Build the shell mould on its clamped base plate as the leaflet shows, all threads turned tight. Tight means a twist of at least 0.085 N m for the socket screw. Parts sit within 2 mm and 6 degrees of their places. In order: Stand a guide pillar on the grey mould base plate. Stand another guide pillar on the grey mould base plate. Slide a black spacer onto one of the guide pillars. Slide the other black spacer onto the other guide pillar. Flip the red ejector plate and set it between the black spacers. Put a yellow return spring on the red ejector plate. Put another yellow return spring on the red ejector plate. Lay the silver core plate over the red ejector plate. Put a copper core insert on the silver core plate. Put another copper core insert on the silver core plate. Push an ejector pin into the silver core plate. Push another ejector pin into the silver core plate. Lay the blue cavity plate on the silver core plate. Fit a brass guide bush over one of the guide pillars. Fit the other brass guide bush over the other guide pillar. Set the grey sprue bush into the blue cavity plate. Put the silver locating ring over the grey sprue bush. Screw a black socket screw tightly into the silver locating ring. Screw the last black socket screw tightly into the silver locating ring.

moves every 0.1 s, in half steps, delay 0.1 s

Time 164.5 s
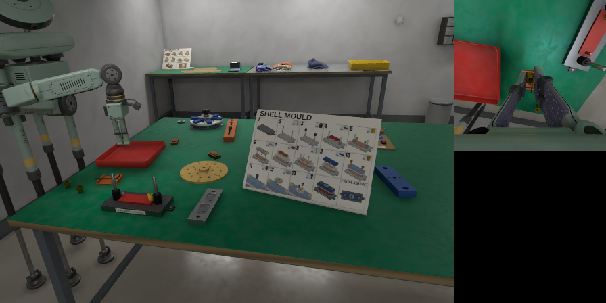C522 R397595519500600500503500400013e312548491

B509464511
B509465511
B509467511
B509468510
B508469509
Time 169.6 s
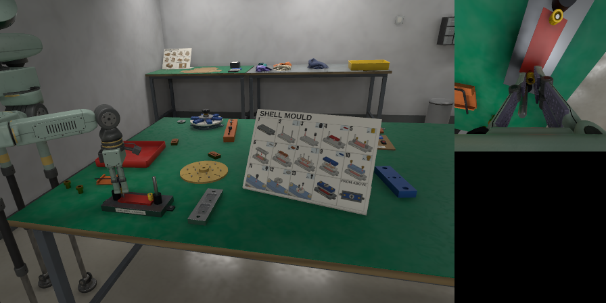C522 R404621475500600501514501401013e323561436

R500524500
R500520500
R500512500
hold
hold
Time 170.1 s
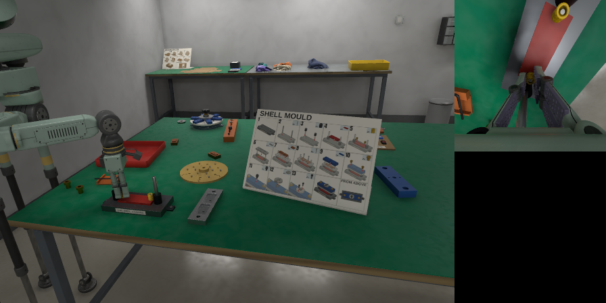C522 R404625475500600500514500401013e323563436

R500500500
hold
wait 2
R500502500500500500513
hold
R500504500
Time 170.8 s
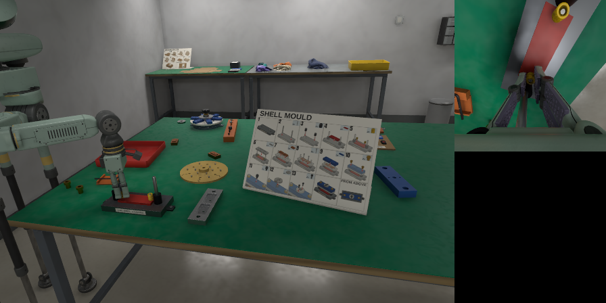C522 R404626475500600501514501401017e323563436

hold
hold
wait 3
R500492500
R500476500
R508454498500498500500
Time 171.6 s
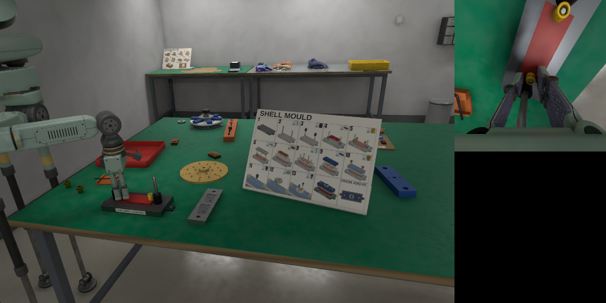C522 R404625475500600501514501401026e323563436

R525430495500490500500
R550418495500476500540
R582420492499460502540
R608436490498446499540
R624468489498436499540
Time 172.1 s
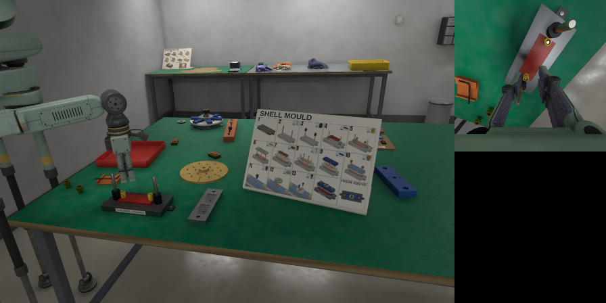C522 R415607473500600500531500405034e332555439

R628500489500430500540
R630526490500426500537
R626542488499428497500
R616550487497438496500
R604552483497450496500
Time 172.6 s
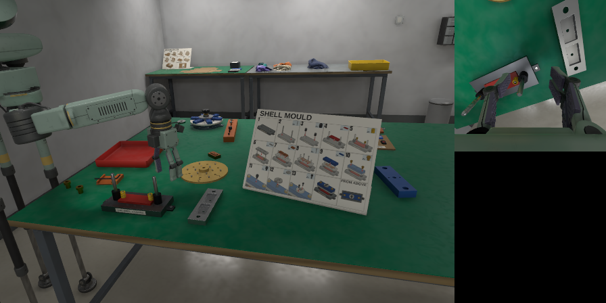C522 R449607470499600501582502443078e362557452

R586550483497462496500
R573546482496474498500
R561538483498484499500
R549530485499492497500
R535524489
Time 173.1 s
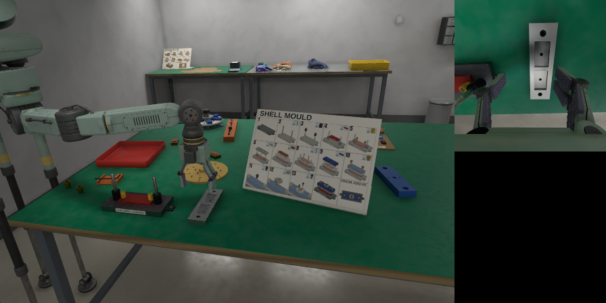C522 R472619466499600501596502472088e382564473

R520516493496500498500
R509508496
R504502497
hold
hold
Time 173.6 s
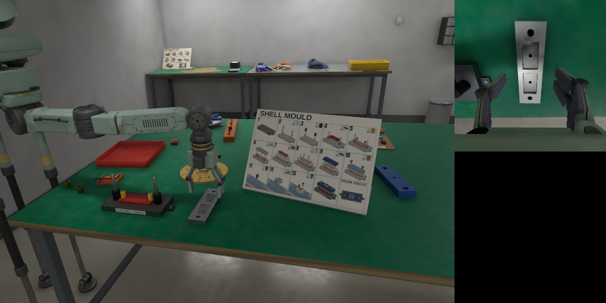C522 R477622465500600500596500473088e388565482

hold
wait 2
R500512500500500500486
R500524500
R499538497
R499544497500502500500
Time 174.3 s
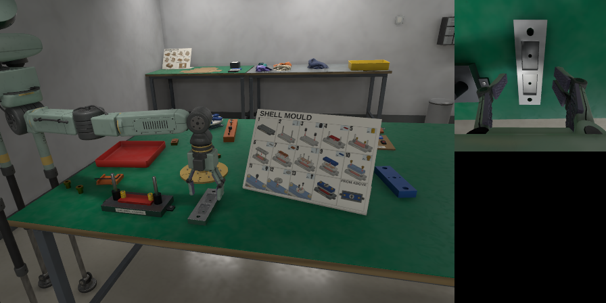C522 R477625465500600500596500473082e388567482

R500540500
R502526501
R500516500
R500508500
hold
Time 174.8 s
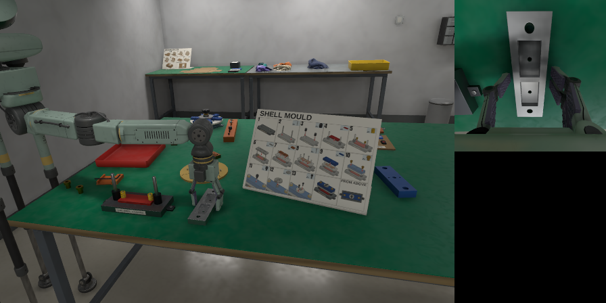C522 R477634464500600500596500472074e388571481

R500500500
R500500500500500500460
R500500500500500500460
R500500500500500500460
R500500500500500500460
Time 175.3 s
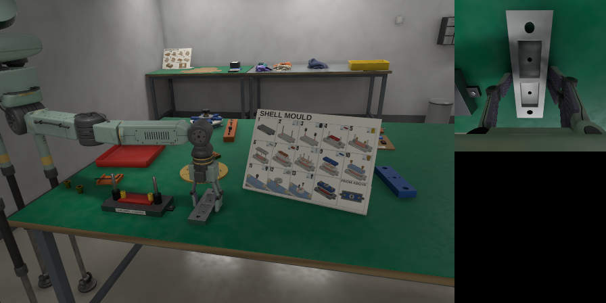C522 R477634464500600500596500472064e388571481

R500500500500500500460
R500500500500500500490
R500500500500500500490
R500500500500500500490
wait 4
R500484500
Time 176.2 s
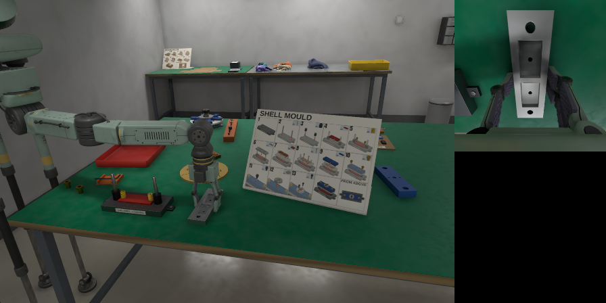C522 R477634464500600500596500472057e388571481

R498464499500502500500
R487436500500512500500
R470414497500526500500
R446404494500546500500
R426402494502566501500
